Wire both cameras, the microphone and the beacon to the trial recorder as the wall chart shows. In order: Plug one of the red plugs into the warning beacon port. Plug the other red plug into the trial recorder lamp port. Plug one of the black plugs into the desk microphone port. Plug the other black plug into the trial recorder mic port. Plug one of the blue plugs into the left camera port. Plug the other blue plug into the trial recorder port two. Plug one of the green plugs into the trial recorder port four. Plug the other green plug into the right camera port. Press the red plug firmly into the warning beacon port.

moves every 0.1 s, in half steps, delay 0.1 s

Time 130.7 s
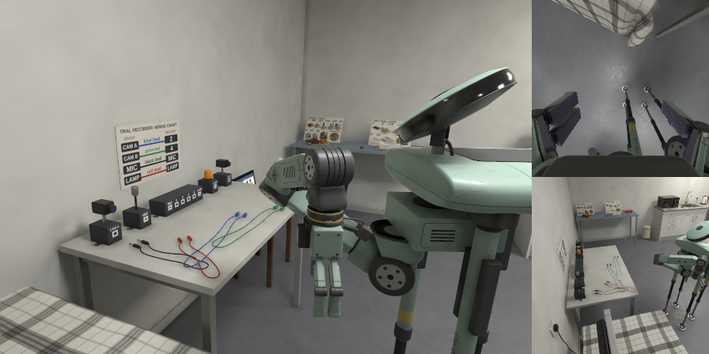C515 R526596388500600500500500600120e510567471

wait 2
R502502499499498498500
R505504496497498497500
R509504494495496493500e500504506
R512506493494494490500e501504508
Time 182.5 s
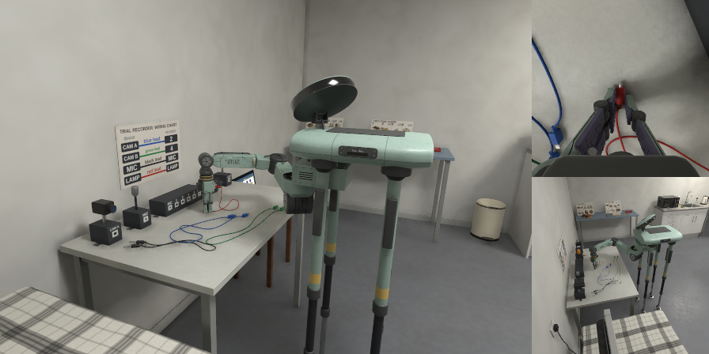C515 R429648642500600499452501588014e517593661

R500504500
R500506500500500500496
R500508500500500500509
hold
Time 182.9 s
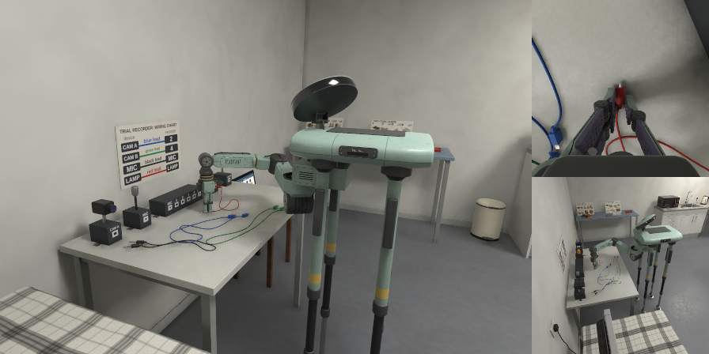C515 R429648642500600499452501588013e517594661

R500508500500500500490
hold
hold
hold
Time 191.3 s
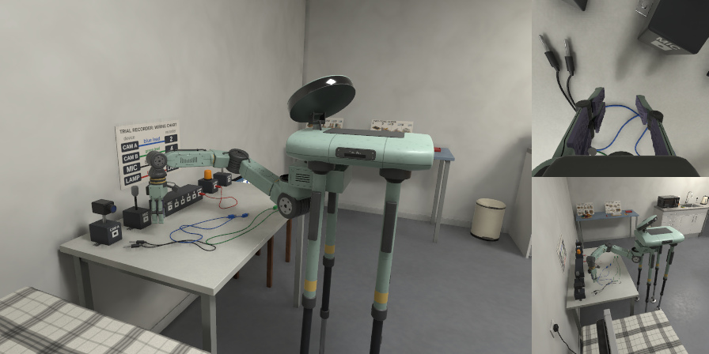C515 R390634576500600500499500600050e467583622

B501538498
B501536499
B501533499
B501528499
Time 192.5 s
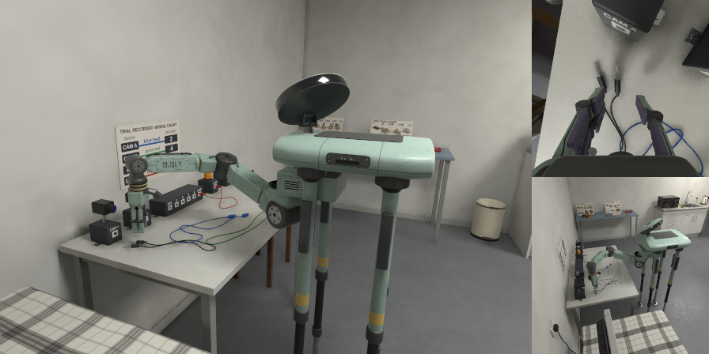C515 R379634554500600500499500600050e457583599

hold
R501520497500500500471
R504538494
R503548492
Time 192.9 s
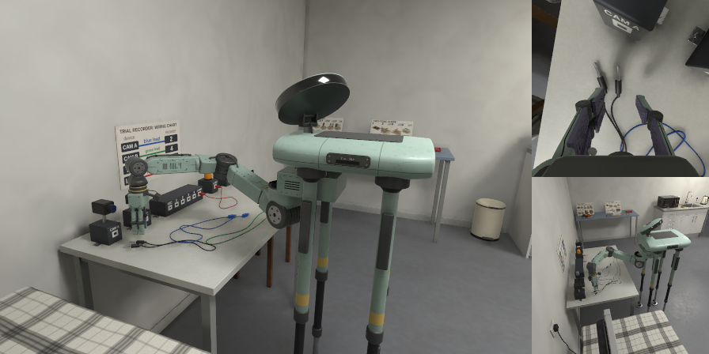C515 R379637553500600500499500600049e457584599

R502546495
R501540497e500512504
R500530500
R500514500
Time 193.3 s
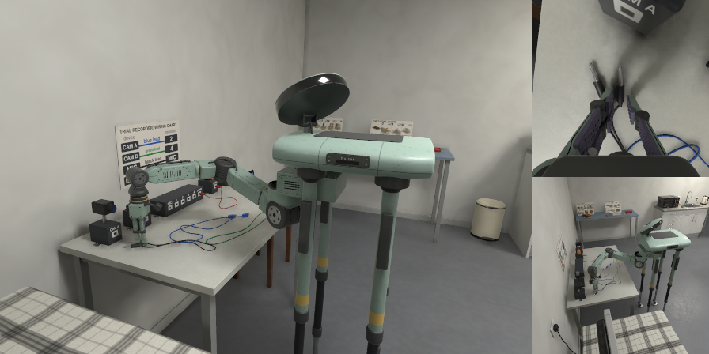C515 R380646552500600500499500600021e456588601

hold
hold
R502500499500500500491
hold
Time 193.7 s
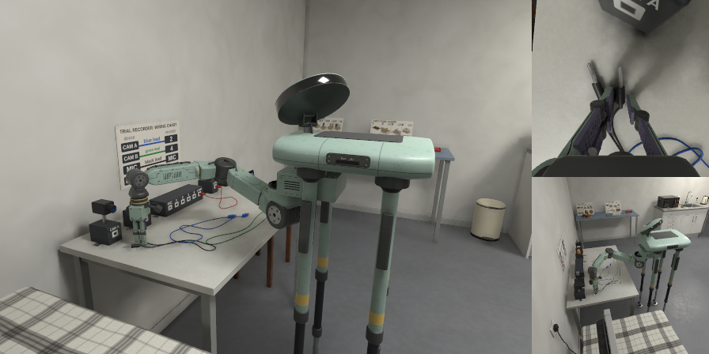C515 R380648552500600500499500600021e456588601

R500500500
hold
R500502500
R500504500
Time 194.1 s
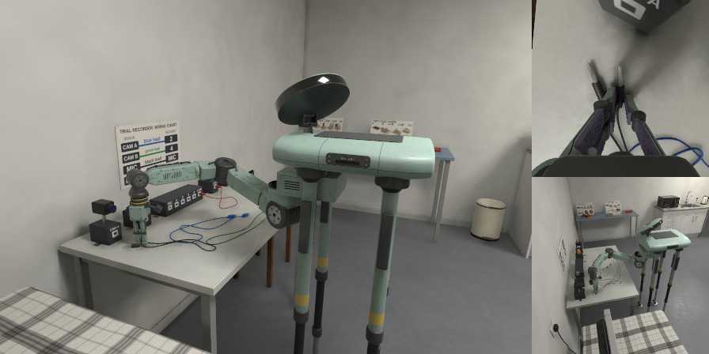C515 R380648552500600500499500600014e456588601

R500506500
hold
R500506500500500500493
R500506500500500500493
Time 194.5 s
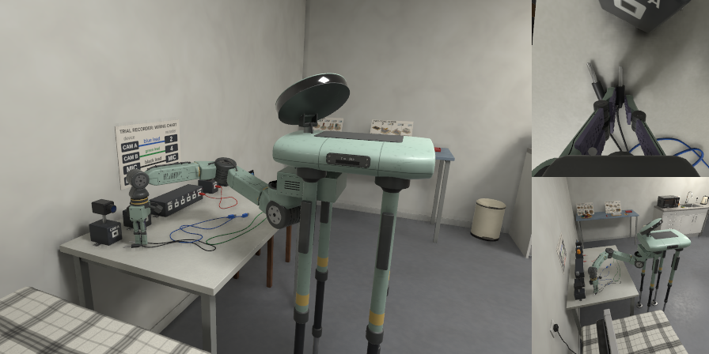C515 R380648552500600500499500600014e456589601

R498506501500500500493
hold
hold
hold
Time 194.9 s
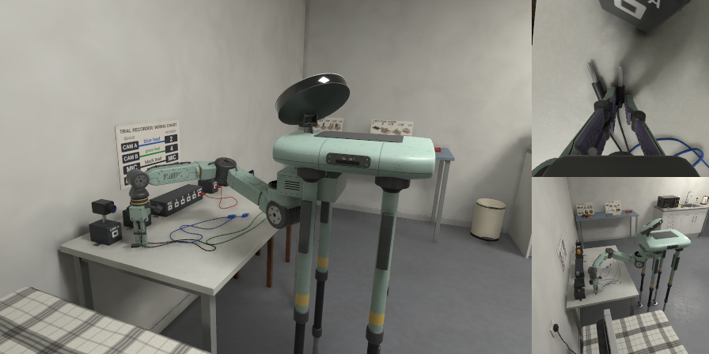C515 R380648552500600500499500600013e456589601

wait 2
R501482502
R504458511500504500500
R517448536500514500500
R532452565500526500500e547468531
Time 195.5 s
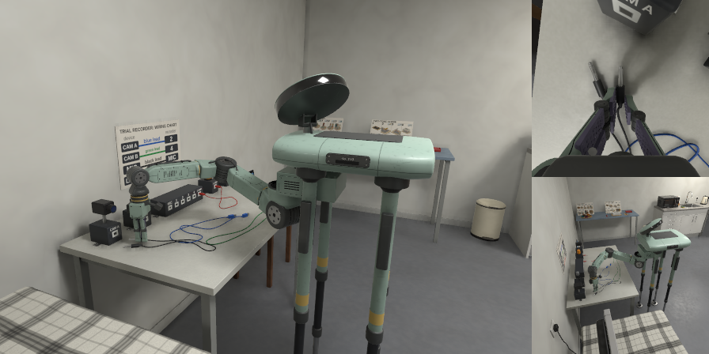C515 R380644553500600500501500600013e457587601

R540466583500534500500e562470542
R543480591499536498500e565482543
R536494589499534498500e559492539
R527504584499532498500e549498532
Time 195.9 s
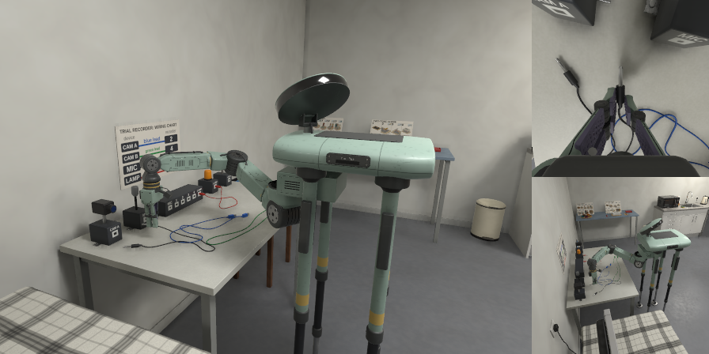C515 R388636570499600500523500597013e469582610

R506516558502520499500
R488526535502510499500
R486520512
hold
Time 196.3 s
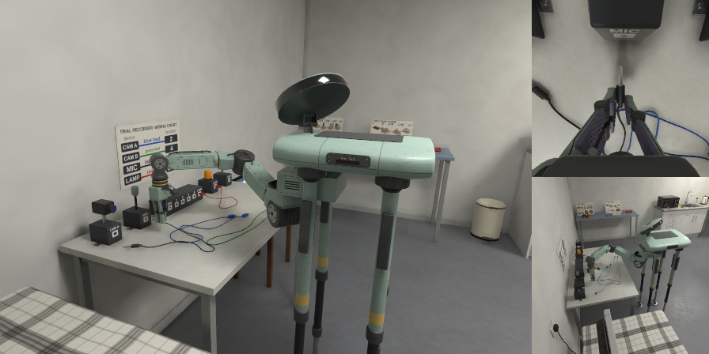C515 R390639583500600500539500592013e475583614

hold
hold
R482500509
R465500520
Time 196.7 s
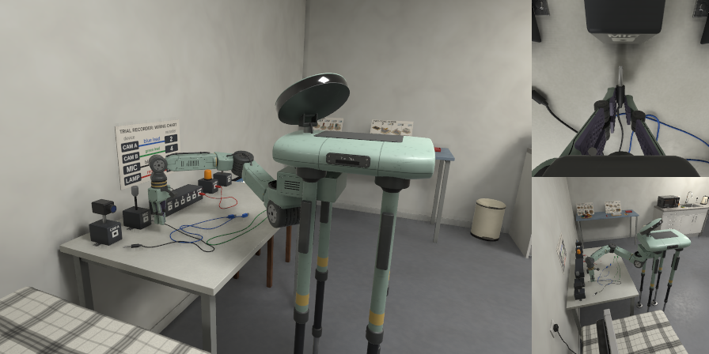C515 R390640583500600500539500592013e475583614

R464500519
R473500513
R480500508
R481500507
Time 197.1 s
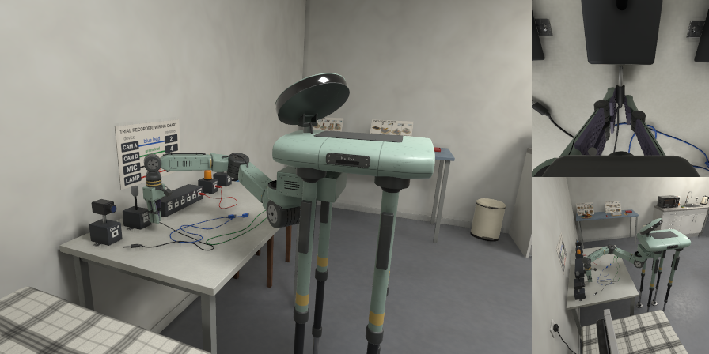C515 R383640587500600500539500592013e469585611

R480500508
R476500510
R476500510501500502500e487498488
R476500510501500504500
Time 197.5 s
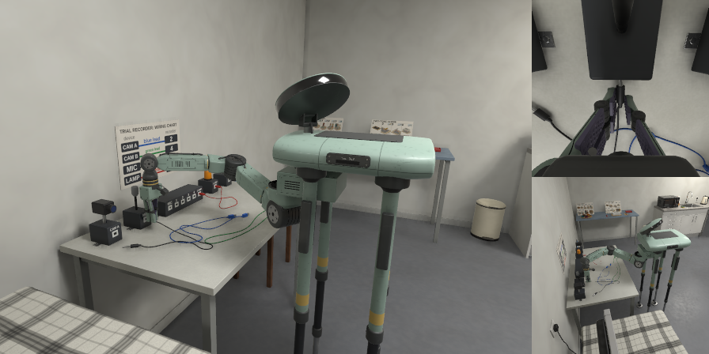C515 R379640589501600500539500592013e466587609

R477500511
R477500511502502506500
hold
R489500504
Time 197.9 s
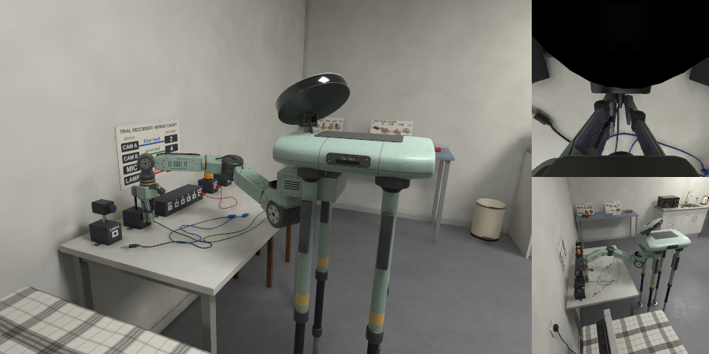C515 R375640590501600500539500592013e463587607

hold
hold
R493500505
R497500503501500504500
R500500500
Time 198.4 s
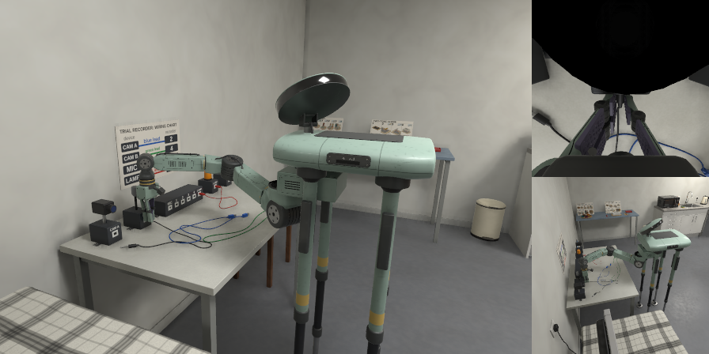C515 R375640590501600500539500592013e463587607

R504500499501500502500
hold
hold
R504500499499502498519
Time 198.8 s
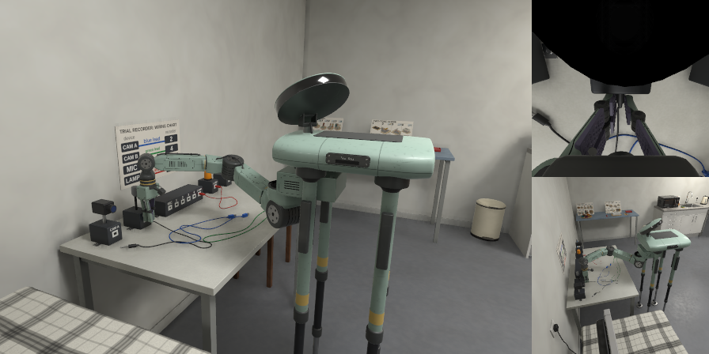C515 R375640590499600500539500592013e464587608

hold
R502500499500500500500
hold
hold
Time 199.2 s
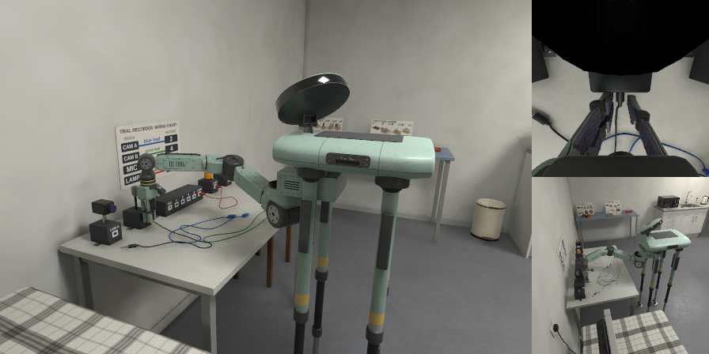C515 R376640590500600500539500592026e464587608

hold
R505484496
R516456487500498500500
R519442460500484500505e508468493
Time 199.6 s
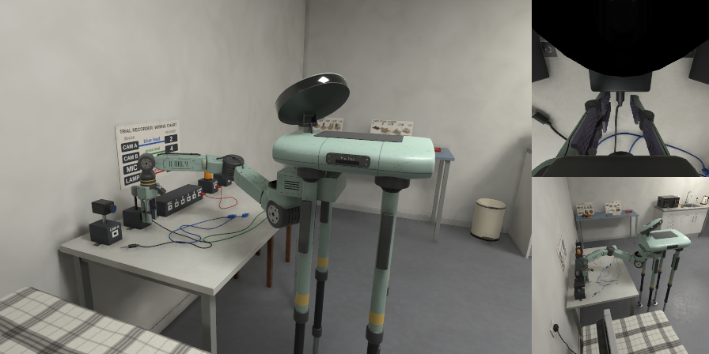C515 R376639590500600500539500592032e465586608

R512452422500464500500e492470480
R499472390499448498509e472484468
R490494379499442498500e457500461
R486506379500440500508e453508458
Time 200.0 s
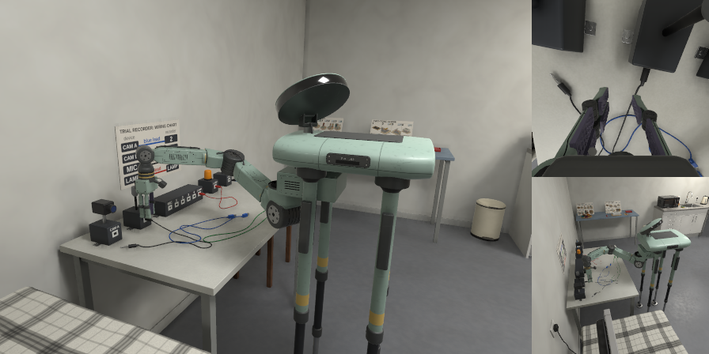C515 R379629574500600500516500599040e463581604

R485510375500438500500e448510450
R487516397500448500504e456512455
R492528432500466500500e469516471
R496528467498482501500e486516491
